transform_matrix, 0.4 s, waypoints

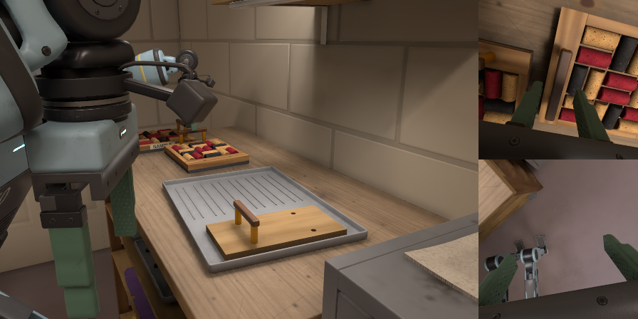R 403 -364 192, 0 0 -100, 0 -100 0, 110. L 382 625 87, 1 0 -100, 42 -91 0, 40. Base. Camera 509 -666 369, 2 95 -30, 100 -3 -2
right matrix: 1.000 -0.001 0.000 0.403 -0.001 -1.000 -0.001 -0.364 0.000 0.001 -1.000 0.192; gripper: 0.110
left matrix: 0.906 0.422 0.011 0.382 0.422 -0.906 0.000 0.625 0.010 0.005 -1.000 0.087; gripper: 0.040
base: 0.000 0.000 0.000

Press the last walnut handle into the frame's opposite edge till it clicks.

right matrix: 1.000 -0.001 0.001 0.403 -0.001 -1.000 0.000 -0.364 0.001 0.000 -1.000 0.192
left matrix: 0.838 0.546 0.004 0.400 0.546 -0.838 -0.005 0.544 0.001 0.006 -1.000 0.127
